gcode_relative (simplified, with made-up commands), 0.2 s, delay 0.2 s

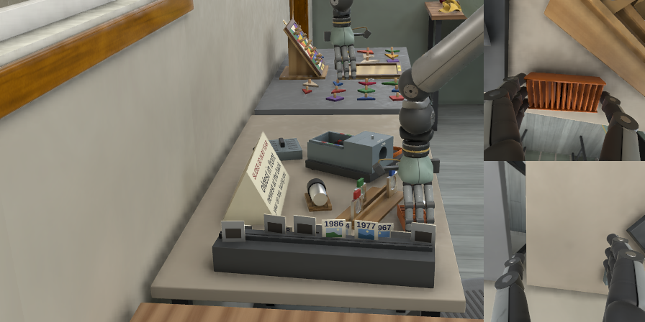R 396 -410 197, 0 0 -100, 0 100 0, 126, tips 0 -75 145, 23 74 147, 0 74 147, -23 74 147. L 406 397 30, 0 0 -100, -12 -99 0, 113, tips 0 66 146, 23 -65 147, 0 -65 147, -23 -65 147. Base. Camera 880 1815 702, -6 -94 -34, -100 8 -6

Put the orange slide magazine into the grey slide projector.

T2 G91 G1 X0.2 Y-0.2 Z25.3 A0.0 B0.0 C0.0 S98.7
